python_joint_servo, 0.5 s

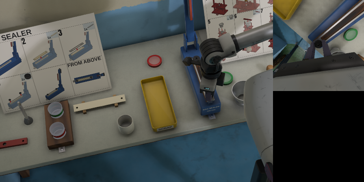R joints 38 99 -98 129 -88 78 29, 575 162 92, 0 1 -100, 88 -48 0, 25. Torso joints 657. Camera -313 453 1384, 60 -3 -80, -19 -98 -10
arm.servo_j([0.666, 1.724, -1.710, 2.260, -1.544, 1.360, 0.512])
arm.gripper.move(0.025)
torso.move(0.657)

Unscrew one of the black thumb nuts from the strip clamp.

arm.servo_j([0.664, 1.721, -1.708, 2.257, -1.543, 1.367, -0.520])
arm.gripper.move(0.000)
